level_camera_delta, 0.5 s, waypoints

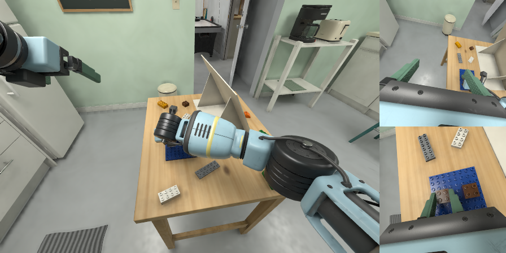R -78 446 423, -8 81 58, 99 -1 15, 30. L -288 141 332, -4 67 74, 100 -1 6, 110. Base. Camera 476, 0 67 74, 100 0 0

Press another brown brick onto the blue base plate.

R500501500497501499512 L500501502500500500500 B500500500
